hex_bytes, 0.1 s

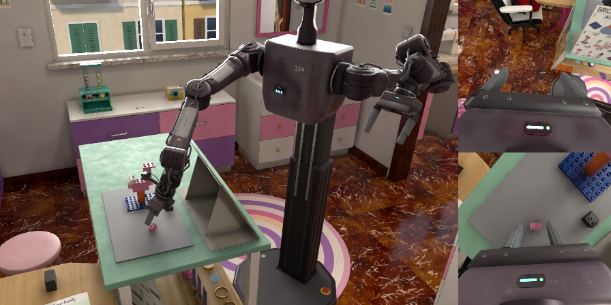R -259 895 1236, -39 91 14, 33 0 94, 50. L 460 493 1110, -44 82 -36, -50 10 86, 110. Base. Camera 961, 1 45 89, 100 -2 0

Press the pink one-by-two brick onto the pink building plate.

7F980680B7F980380A8C7800800800800800800000800800800
